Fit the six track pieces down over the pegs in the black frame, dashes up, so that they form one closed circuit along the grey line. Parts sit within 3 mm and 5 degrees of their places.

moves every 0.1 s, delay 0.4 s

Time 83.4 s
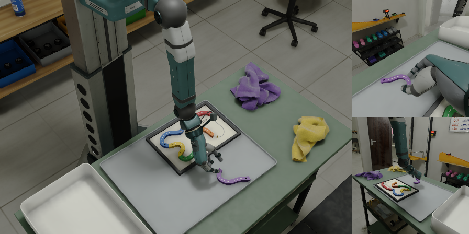C549 R541826472569572493477513404016t515525624i515568625m506544574e496701523

R500513500
R500506500
hold
hold
R500502500
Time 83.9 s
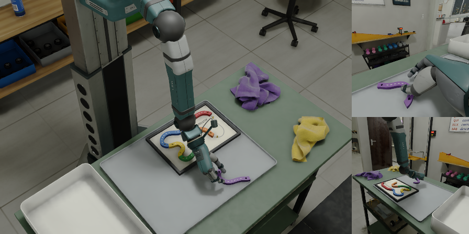C549 R543832467569572487484497401016t515525624i515568625m506544574e495713525

R500505500
R500509500
R499512501t500505500i500495500
R499510500t500504499i500496499m500500499
R500506500t500505500i500496500m499500500
Rt499503499i500497499m500500499
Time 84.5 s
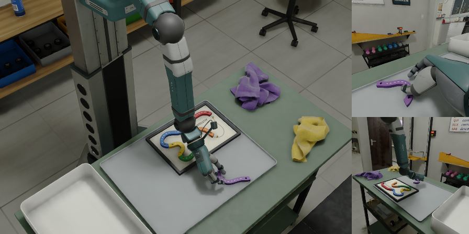C549 R543834467569572487484498401016t515525624i515568625m506544574e495716525

R500501500t500504499i501496499m500500497
Ri500496499
Ri500498500m500500497
Rt499501500m500500497
hold
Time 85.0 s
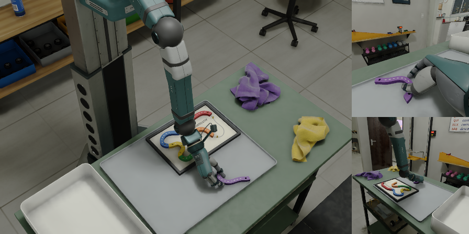C549 R543837467569571487484498401007t516531624i516563625m506544573e494719526

Rm500500498
Rt500502500i500498500
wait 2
R500500500500499501500t500503499i500497499
R501500500500498504500
R504499500501494509500
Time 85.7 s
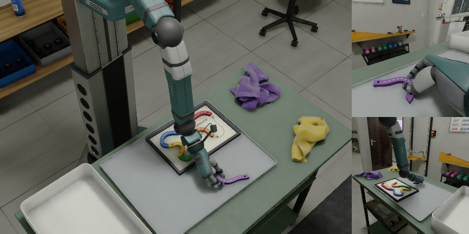C549 R543837467569571487484498401006t516532624i515561625m506544568e494719526

R506498499501490515500
R509498499500484522500t500502500
R511497499499479526500
R513498500496473528500
R513498501493469528500
R513498502490465527500
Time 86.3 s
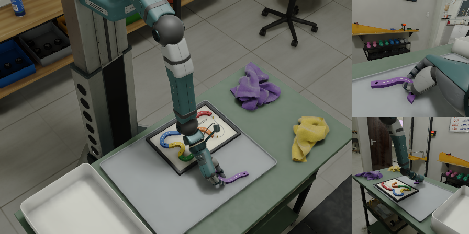C549 R544837467557582494495497400005t516533623i516561625m506544568e496714525

R513499503486463525500
R512500505483461523500
R511500506480462521500
R510500506477464517500
R508501506476467514500
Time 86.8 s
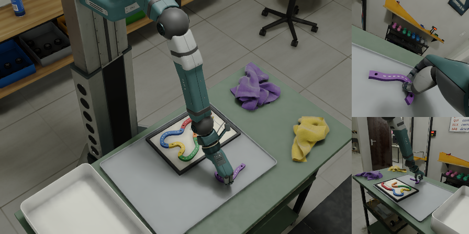C549 R549837468505600499555496417005t516532624i516560625m506544568e500710527

R506502506478475510500t500503499i500497499
R505502505482481507500i500498500
R503501503489489504500
R501501502494495501500t500502500
Ri500497499
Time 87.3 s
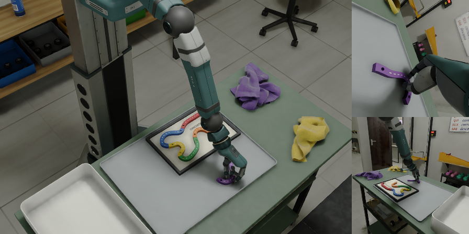C549 R553837469487591461592497462005t516533624i516560625m506544568e504712531

hold
Rt500503499
hold
Rt500502500
Rt500501500i500499500
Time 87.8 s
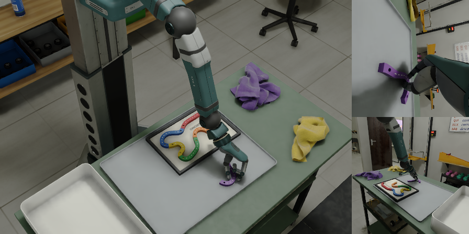C549 R554837469489584447597497476004t516533624i516560625m506544568e504713532

Rt500499500i500501500
Rt500498500i500502500
Rt500498500
hold
Rt500505500i500497500m500500506
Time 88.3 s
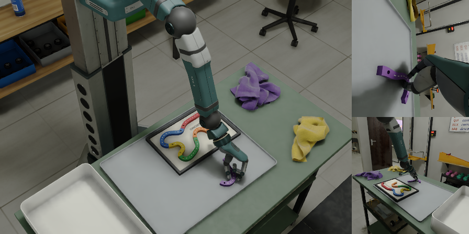C549 R554837469489584447597497475005t515533624i516561625m506544568e504713532

Rt500505500
hold
Rt500502499i500499499
Rt501504498i501495498m500500498
Rm500500497
Rt500503499i500497499m500500497
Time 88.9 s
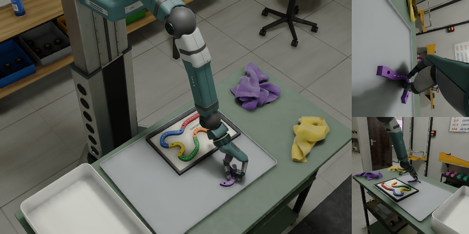C549 R554837469489584447597497475004t515533625i516561625m506544573e504713532

Rm500500497
Rm500500497
hold
hold
R500496500
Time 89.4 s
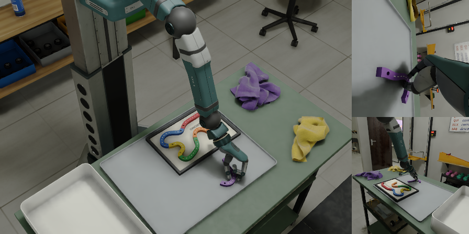C549 R554837469489584447597497475004t515533624i516560625m507544570e504713532

R500491500
R500482500
R500476502
R499478509500499501500
R497485521500498501500
R495493540501496500500
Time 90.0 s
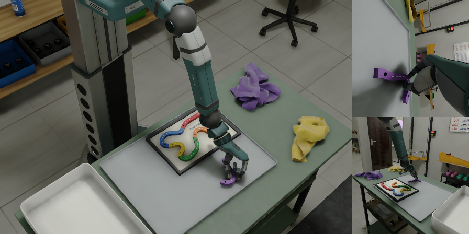C549 R554833469489584447597497475004t515533624i516560625m507544569e505709531

R493498557501494500500
R491500570501492500500
R490500575502491500500
R491501573502491500500
R492502566502491500500t501504499m500500499
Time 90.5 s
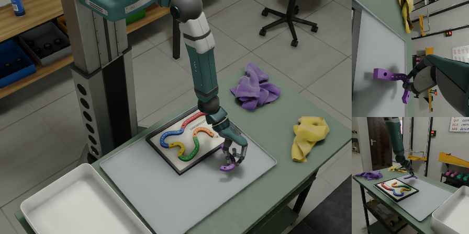C549 R553826486492584447598497481004t515533624i516560625m507544569e510696534

R494504549501492500500t501505499i501496499
R497506531501495500500m500500498
R499507515501497500500t500504499i500497499
R500507506i500497500
R500506502m500500501
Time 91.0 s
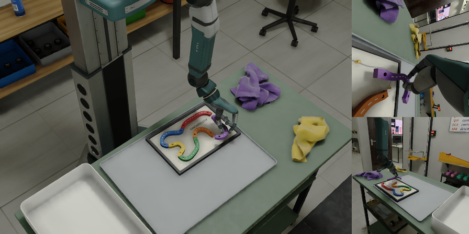C549 R549827520501585448600497497004t515533624i516560625m507544568e520692545

hold
R501501500
hold
hold
hold
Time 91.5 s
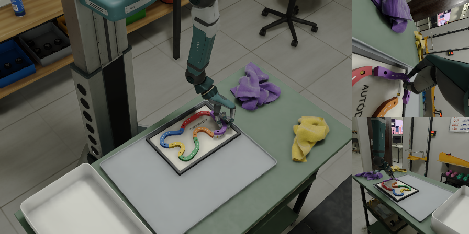C549 R549830524502586448600497499004t515534624i516561625m507544567e521695547

R500500500501500501500
R500500499502501501500
R500502499
R500505500
R500507500
R500509500
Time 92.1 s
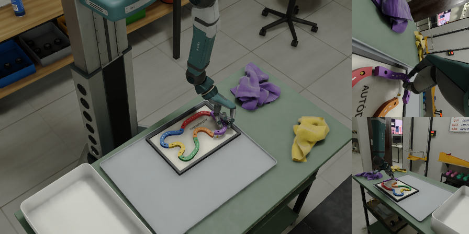C549 R549830524501586449600498499004t515534624i516561626m507544568e521695547

R500508500
R500507500
hold
R500503500
hold
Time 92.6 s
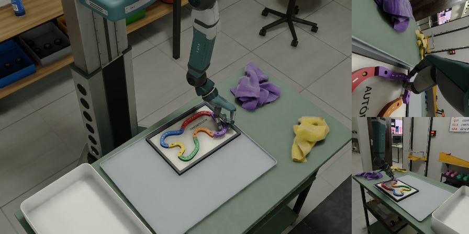C549 R549834524501587450600498498004t515534624i516560626m507544568e521698547

hold
hold
Rt500501500i500498500
Rt500501500i500501500
Rt500498500i500502500
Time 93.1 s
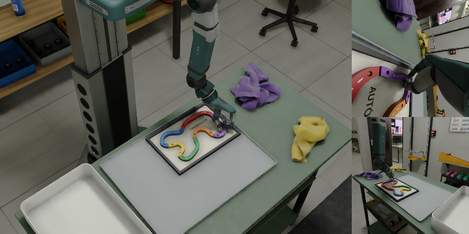C549 R549835524501587450600498498004t515534624i516560625m507544568e521700547

Rt500497500i500503500
hold
hold
hold
Rt500501500i499502500
hold
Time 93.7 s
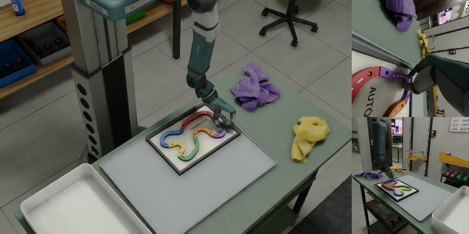C549 R549835524501587450600498498008t515530624i516563626m507544568e521700547

Ri500501500
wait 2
R500498500t501497500i500502500m500500502
R500495500t501496500
R500487500m500500502
R499479500t500494500i500505500m500500502
R496470502t500484500i500516500m500500502
R492464505m499500502
R484461510m499500503
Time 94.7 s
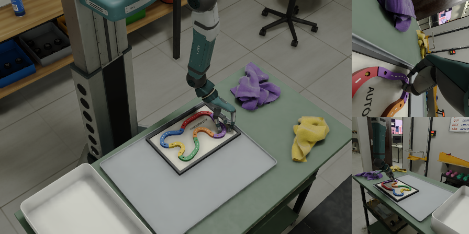C549 R549833524501587450600498498012t515528624i515566626m507544570e521697547

R475461516
R467465521
R462471524
R465480522
R472489517500499501500
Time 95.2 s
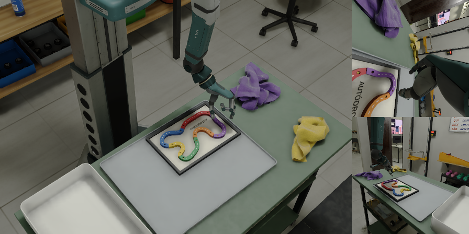C549 R543814529501587450600498499036t515512624i515582626m506544574e520679548

R482496511
R491499505
hold
R499501500
hold
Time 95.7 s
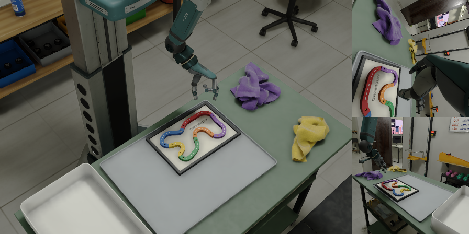C549 R528804539501587450600499500036t515512624i515582626m506544574e519672549

hold
hold
hold
hold
hold
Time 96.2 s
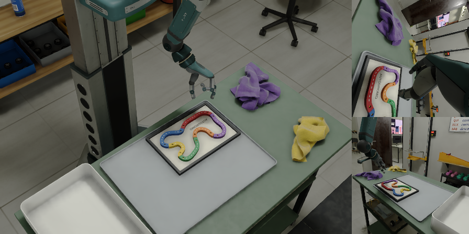C549 R527804540501587450600499499036t515512624i515582626m506544574e519672549

hold
hold
hold
hold
hold
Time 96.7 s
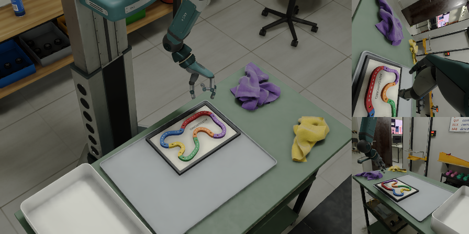C549 R527804540501587450600499499036t515512624i515582626m506544574e519672549

done
